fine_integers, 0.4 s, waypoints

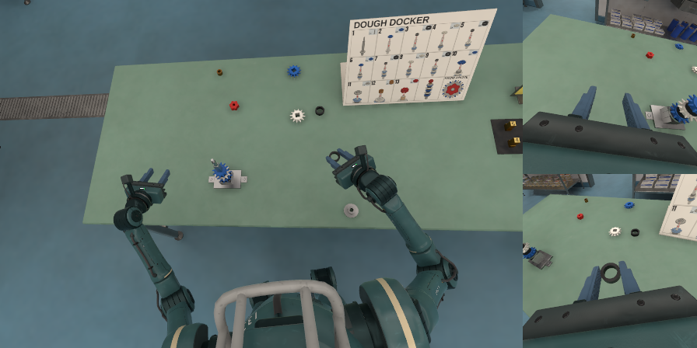R 499 -254 145, 77 29 -58, 35 -94 0, 33. L 608 317 128, 79 -28 -55, -35 -94 -2, 48. Base. Camera 184 -68 1074, 33 5 -94, -23 -97 -13
49868,-25368,14492,-26096,-4676,-13545,3275,60751,31744,12832,25933,-4762,14037,4821,0,0,0

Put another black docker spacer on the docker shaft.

51606,-10613,18597,-24426,-7581,-12688,43,60753,31745,12827,25923,-4767,14037,4821,-18,-13,-1
